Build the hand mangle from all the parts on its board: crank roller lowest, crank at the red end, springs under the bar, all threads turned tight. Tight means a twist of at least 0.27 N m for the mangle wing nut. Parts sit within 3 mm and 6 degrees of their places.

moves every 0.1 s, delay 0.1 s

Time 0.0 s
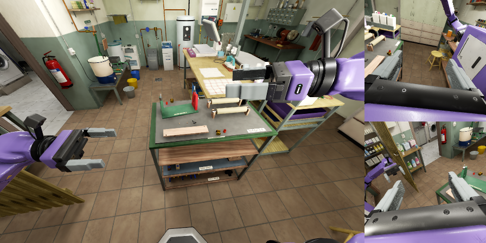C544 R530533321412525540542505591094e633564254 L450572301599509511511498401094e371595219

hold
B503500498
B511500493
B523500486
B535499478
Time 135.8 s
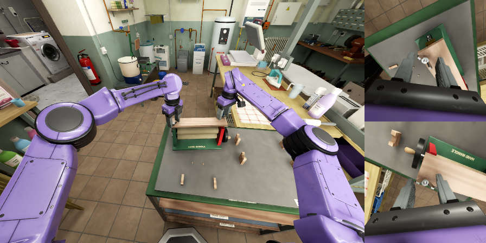C544 R556612378500600500429500430046e594572305 L490612364500600500546500589046e438548298

R500500499500427500500 L499499500500427500500e511486494
R500499500500427500500 L500499500500427500500
R500499500500427500500e500495500 L500499500500427500500
R500499500500427500500 L500500500500427500500
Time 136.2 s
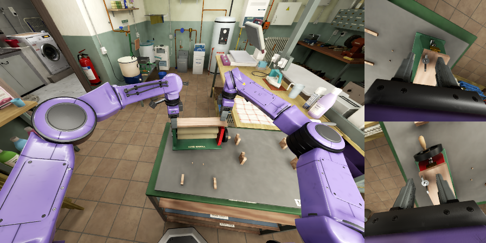C544 R556612378500600500505500400046e595569305 L490611364500600500465500594046e442543296

R500500500500427500500 L500500500500427500500e513490494
R500500500500427500500 L500500500500428500500
R500500500500428500500 L500499500500428500500
R500499500500433500500 L499499500500434500500
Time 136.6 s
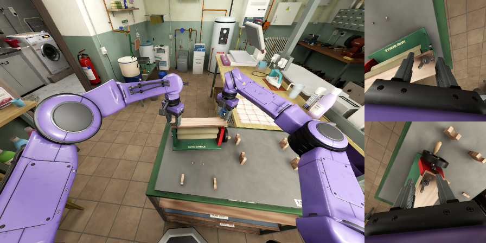C544 R556612378500600500577500437046e595567304 L490612364500600500407500537046e447540294

R500500499500444500500 L500499500500443500500
R500499499500460501500 L499500500500460500500
R500500500500477501500 L500500500500477500500
hold
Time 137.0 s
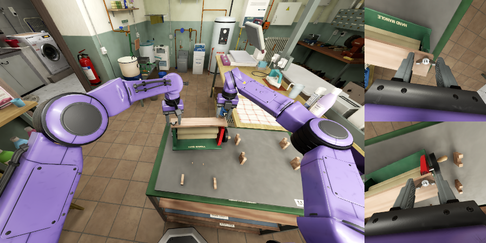C544 R556612378500600500600500492046e595565304 L490611364500600500403500477046e451538292

hold
R499500500500500500484 L500500500500500500484
hold
hold
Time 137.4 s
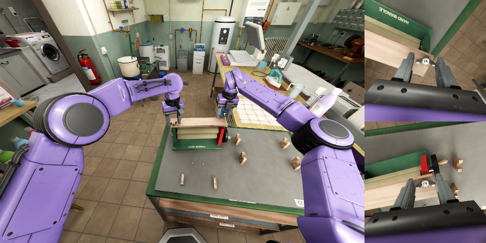C544 R557612378500600500600500497039e595565304 L490612364499600500404499472039e451538292

hold
R499500499500512500500 L501500500500512499500
R499500499500534500500 L501500499500535499500e489504504
R499500499500555500500 L501500499500556499500
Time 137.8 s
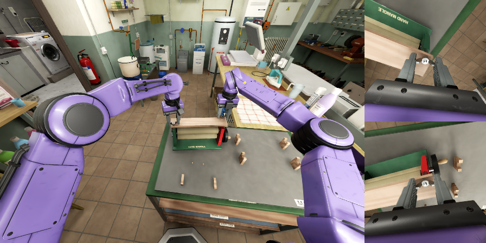C544 R557612378500600500600500491038e595566304 L490612364499600500402499478038e450538292

R499500499500568500500 L501500499500568499500
R499500499500572500500 L501500499500572499500
R499500499500573500500 L501500499499573499500e483512508
R499500500500574500500 L501500499499574499500
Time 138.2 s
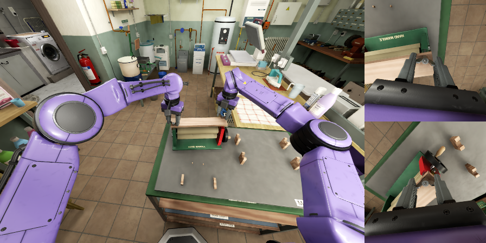C544 R557612378500600500567500426038e595568304 L490611364499600500413499550038e445541294

R499500500500574500500e499511501 L501500499499574500500
R499500500500574500500 L501500500499574499500
R499500500500574500500 L501500500499574499500
R499500500500574500500 L501500500499574499500e487517507
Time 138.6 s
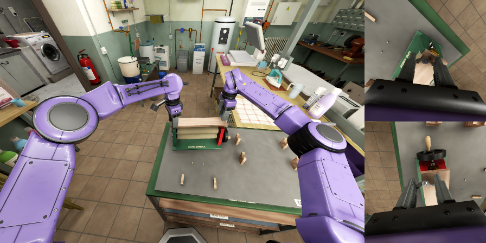C544 R557612378500600500490500400038e595571305 L490612364499600500479499598038e441545297

R499500500500574501500 L501500500499574499500
R499500501500573501500 L501500499499573500500
R499500501500573501500 L501500500499573500500
R499500501500567500500 L501500500499573500500e492518506
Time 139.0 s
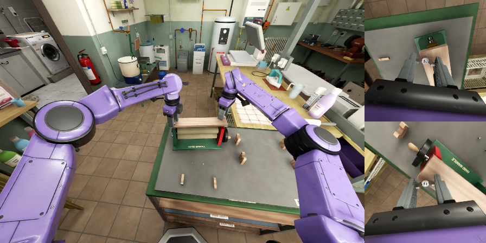C544 R557612378500600500420500440038e595574305 L490612364500600501558499582038e437550299

R499500501500556500500 L501500500499574500500
R499500501500540500500 L501500500499561500500
L501500500499539500500
R500500501501510500500
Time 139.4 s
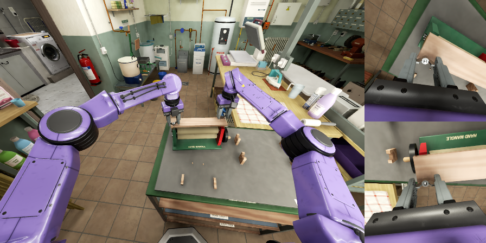C544 R557612378500600499400500496038e594576305 L490612364500600500598500519038e435555300

hold
hold
hold
R500500501500500500510 L501500500500501500510
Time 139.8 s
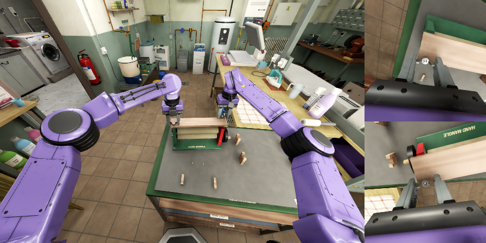C544 R557612378500600500400500501038e594576305 L490612364500600500600500510038e435555301

R500500501500500500508 L501500500500501500507
hold
hold
R499499500501497500500 L500499499500496500500
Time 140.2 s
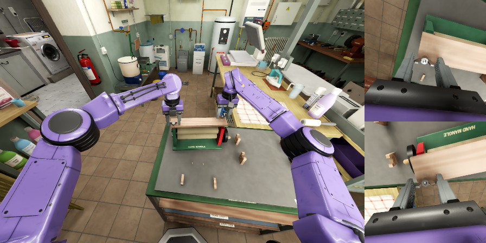C544 R556612378500600499400500500046e594576305 L490612364500600500600500509045e435555300

R500499500500477500500 L500499499500477500500
R500500500500455500500 L500500500500455500500e504492498
R500500500500438500500 L500500500500438500500
R500500500500430500500 L499500500500430500500
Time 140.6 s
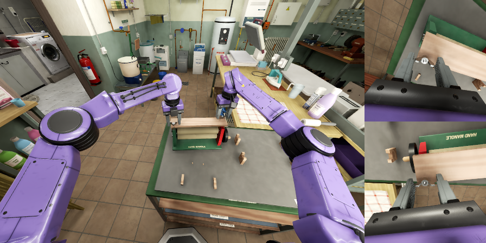C544 R556612378500600500404500471046e594574305 L490612364500600500592500538045e436553300

R500499500500428500500 L499499500500428500500e508486496
R500499499500427500500 L499499500500427500500
R500499500500428500500 L500499500500427500500
R500500500500427500500 L500500500500427500500
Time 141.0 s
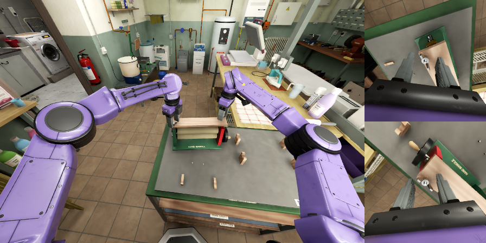C544 R556612378500600500456500410046e595571305 L490612364500600500535500594045e439547298

R500500500500427500500e501495499 L500500500500427500500e512487494
R500500500500427500500 L500499500500427500500
R500500500500428500500 L500499500500427500500
R500500500500428500500 L500499500500428500500
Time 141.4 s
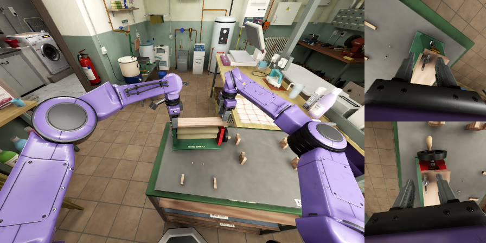C544 R556612378500600500537500407046e595568304 L490611364500600500454500589045e443543296

R500499500500427500500 L500500500500428500500e513490494
R500499499500429500500 L500499500500429500500
R500499500500438500500 L500500499500438500500
R500500500500451500500 L499499500500451500500
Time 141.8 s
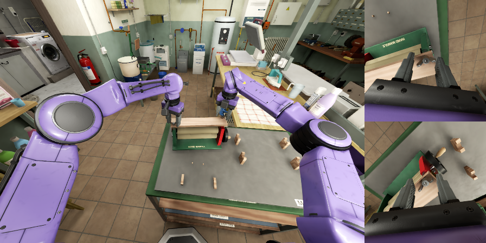C544 R556612378500600500593500464046e595566304 L490612364500600500404500526045e448540294

R500500500500469500500 L500500500500469500500
R500500500500484500500 L499500500
hold
R499500500500499500484 L500500500500499500484
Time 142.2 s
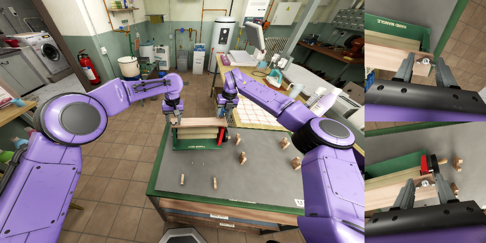C544 R556612378500600500600500499046e595565304 L490612364500600500400500491045e450539293

R499500500500500500500 L500500500
hold
hold
R500500499500504500500 L501500500500504499500
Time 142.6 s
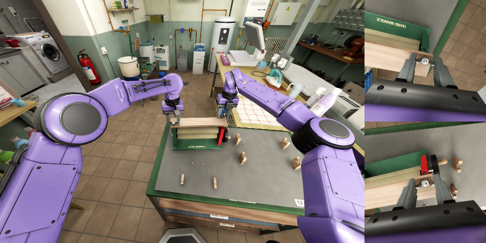C544 R557612378500600500600500499038e595565304 L490612364499600500400499491038e450539293

R500500499500523500500 L501500500500523499500
R500500499500546500500 L501500500500546499500
R499500500500563500500 L501500500500563499500e484509507
R499500500500570500500e499511502 L501500500500571499500
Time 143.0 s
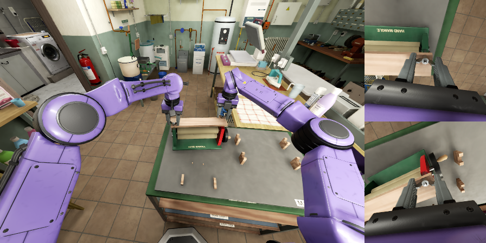C544 R557612378500600500592500460038e595566304 L490612364499600500404499530038e447540294

R499500500500572500500 L501500500499573499500
R499500500500573500500 L501500500499574500500
R499500500500574500500 L501500500499574499500
R499500500500574500500 L501500500499574499500e486515507
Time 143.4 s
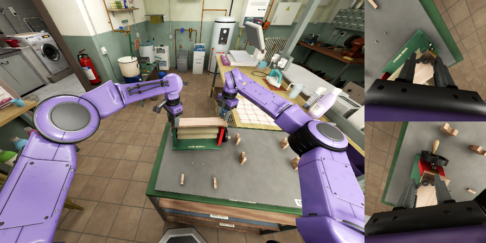C544 R557612378501600500533500406038e595569305 L490612364499600500457499590038e443544296

R499500500500574500500 L501500500499574499500
R499500500500573500500 L501500500499573499500
R499500500501573500500 L501500499499573499500e489516507
R499500500501573500500 L501500499499574500500
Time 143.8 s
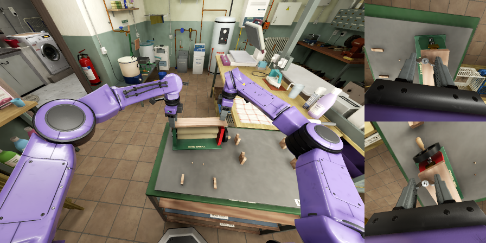C544 R557612378500600499453500412038e595572305 L490612364500600501538499592038e438548298

R499500501501574500500 L501500499499574500500
R499500501501572500500 L501500500499574500500e493519506
R499500501501563500500 L501500500499574500500
R499500501501550500500 L501500500499570500500
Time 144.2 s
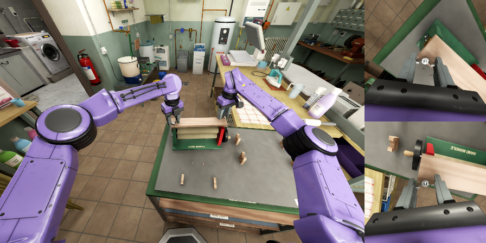C544 R557612378500600499404500473038e594575305 L490612364500600501594500534038e435553300

R500500501501532500500 L501500500499550500500
L501500500500528500500
hold
hold
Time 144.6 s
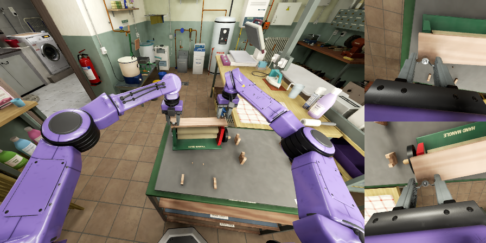C544 R557612378500600500400500500038e594576305 L490612364500600500600500491038e435556301

hold
hold
R500500501500500500510 L501500500500500500510
R500500501500500500507 L501500500500500500508
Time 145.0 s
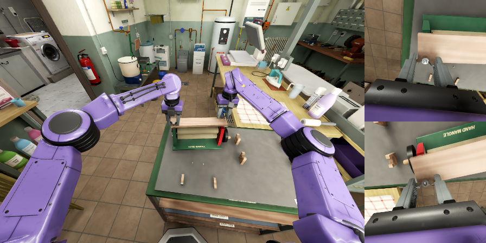C544 R557612378500600500400500501047e594576305 L490612364501600500600499490048e435556301

hold
hold
R500499500501488500500 L500499499500488500500
R500499500500466500500 L500499499500466500500e502495499
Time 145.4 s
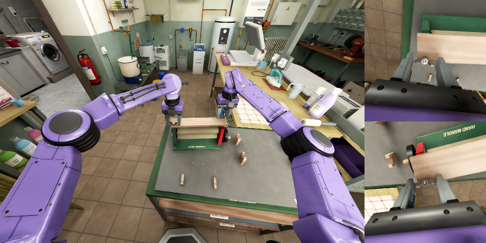C544 R556612378500600500400500498045e594576305 L490612364500600500600500493048e435556301

R500499500500445500500 L500499500500445501500
R500500500500433500500 L500500500500433500500
R500500500500429500500 L500500500500429500500e507485496
R500500499500427500500 L499500500500428500500
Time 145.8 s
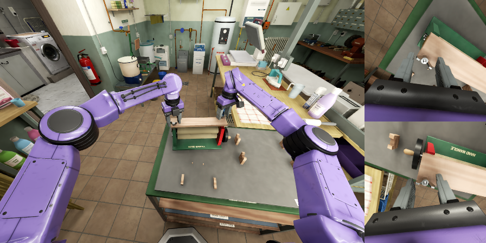C544 R556612378500600500423500436046e594573305 L490612364500600500582500557046e436552299

R500499500500427500500 L499499500500427500500
R500500499500427500500 L499500500500427500500e509486495
R500500500500428500500 L500499500500427500500
R500500500500428500500e500495500 L500500500500427500500
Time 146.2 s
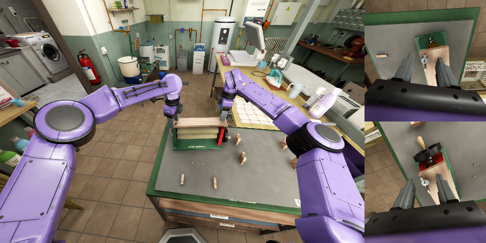C544 R556612378500600500496500400046e595569305 L490612364500600500513500599046e439547298

R500499500500427500500 L500499500500427500500
R500500500500427500500 L500500500500427500500
R500500500500427500500 L500499500500428500500e513489494
R500499500500427501500 L500499500500428500500
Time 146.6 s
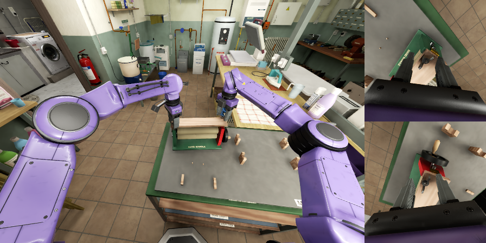C544 R556612378501600500571499430046e595567304 L490612364500600500435500576046e444542295

R500499500500433501500 L500500499500428500500
R500500500500444500500 L499500500500428500500
R500500499500460500500 L499500500500440500500
R500500500500477500500 L500499500500462500500
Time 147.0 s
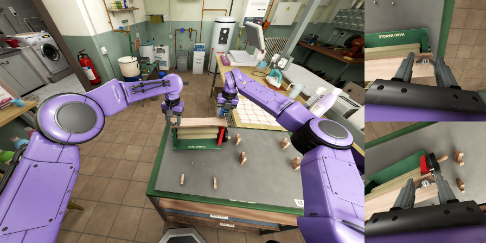C544 R556612378500600500600500490045e595565304 L490612364500600500400500506046e449539293

hold
hold
R499500500500500500484 L500500500500499500484
hold
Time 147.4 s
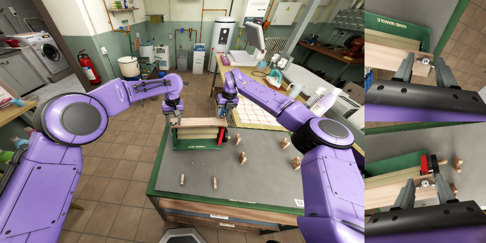C544 R557612378500600500600500499045e595565304 L490612364500600500400500491041e450539293

hold
hold
R499500499500512500500 L501500499500513499500
R499500499500534500500 L501500499500535499500e489506505
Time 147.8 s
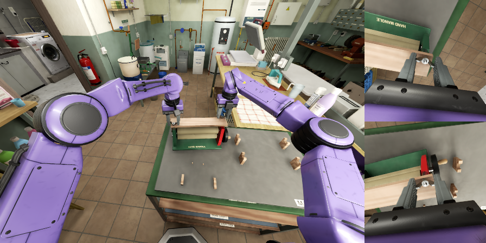C544 R557612378500600500600500496038e595565304 L490612364499600500400499493038e450539293

R499500499500555500500 L501500499500555499490
R499500499500568500500 L501500499500567499500
R499500499500572500500 L501500499500572499500
R499500499500573500500 L501500499499574499500
